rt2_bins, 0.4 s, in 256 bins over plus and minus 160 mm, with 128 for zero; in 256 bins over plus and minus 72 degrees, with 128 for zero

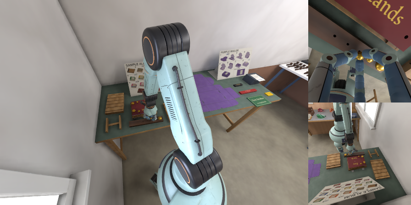R 354 -117 47, 0 0 -100, -43 -90 0, 13, tips 0 -14 146, 12 7 146, -13 8 146. Base. Head -43 50. Camera 27 157 731, 47 -45 -76, -69 -73 0

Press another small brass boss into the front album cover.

0 169 96 176 129 128 124 255 128 128 128 128 128 128 128 128 128 128 128 128 128 128
